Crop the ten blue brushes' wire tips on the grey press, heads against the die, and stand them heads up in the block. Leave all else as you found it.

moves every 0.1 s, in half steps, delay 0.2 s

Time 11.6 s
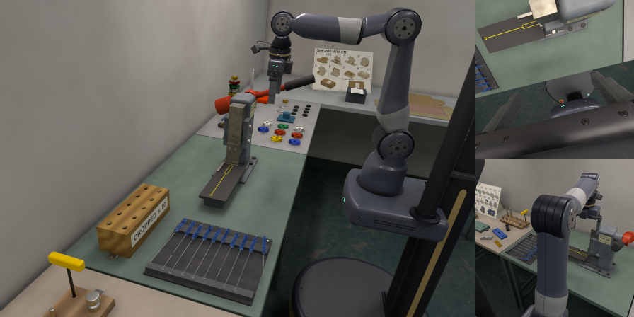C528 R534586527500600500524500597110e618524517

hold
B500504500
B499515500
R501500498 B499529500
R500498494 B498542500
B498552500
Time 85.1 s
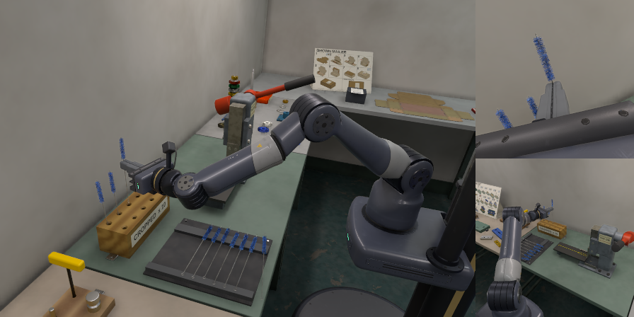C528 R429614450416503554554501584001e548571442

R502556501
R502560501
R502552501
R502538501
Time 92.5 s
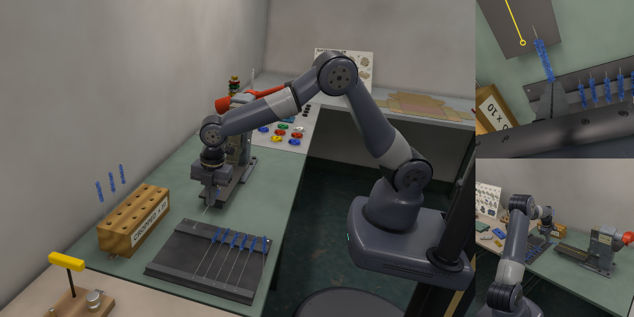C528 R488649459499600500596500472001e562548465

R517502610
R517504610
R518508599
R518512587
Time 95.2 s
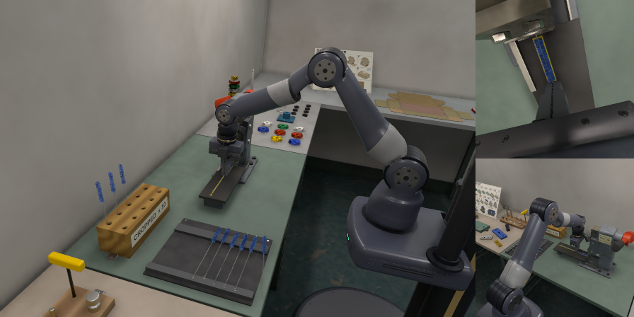C528 R496654513500600501596500472001e564551488

hold
R502498501500500500517
hold
R502496501
R502492499
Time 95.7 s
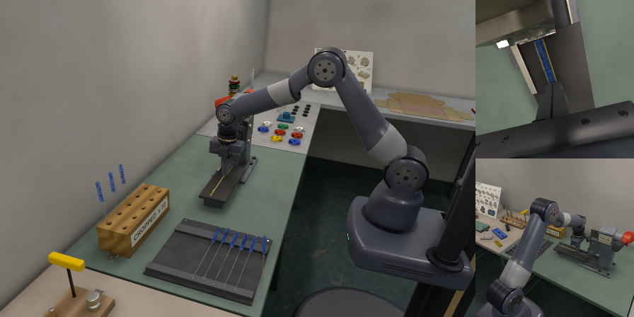C528 R497654513500600501596500472002e564551489

R502478499
R508462498
R531446493
R557436487
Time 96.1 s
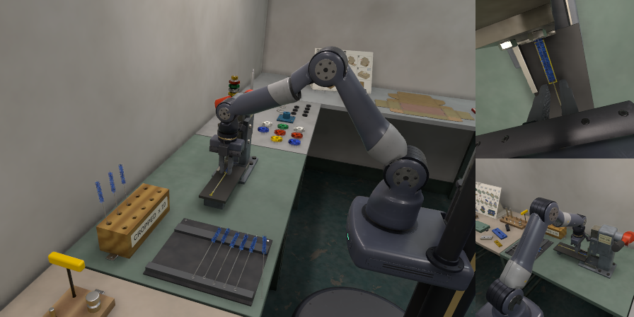C528 R497652514500600501596500472018e565550489

R572432482
R578430482
R582428488
R580426496
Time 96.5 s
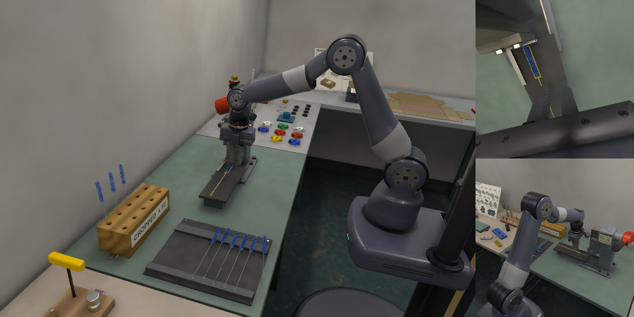C528 R507639511500600501596501472018e576539485

R576422510
R570422525
R565422541
R557424556
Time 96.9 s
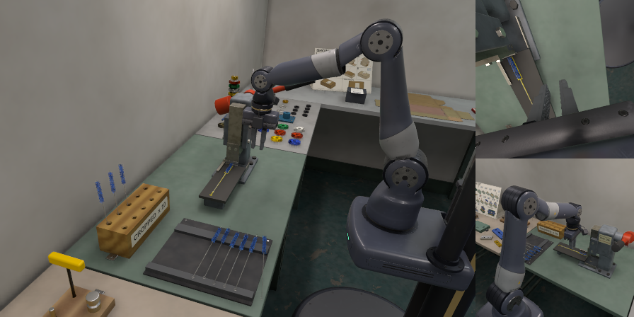C528 R525623511499600501596501472018e595529479

R548428567
R541430573
R538432576
R538432576
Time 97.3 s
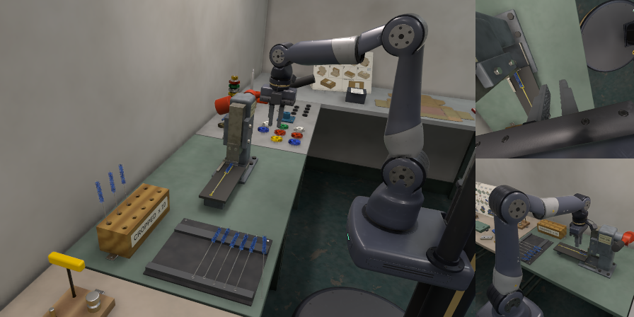C528 R537606522499600500596501472018e606525478

R538434576
R538432576
R538434576
R538436576
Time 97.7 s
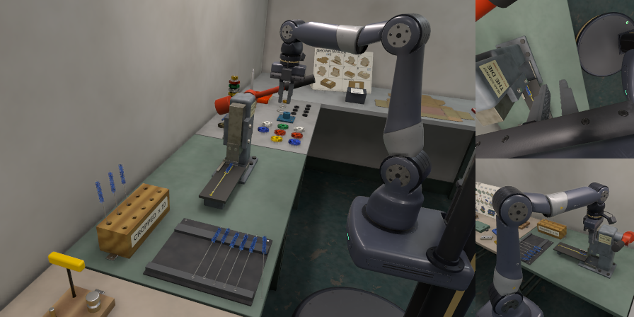C528 R544593537500600500596501472018e607526482

R540440576
R539454572
R532480557
R525510534
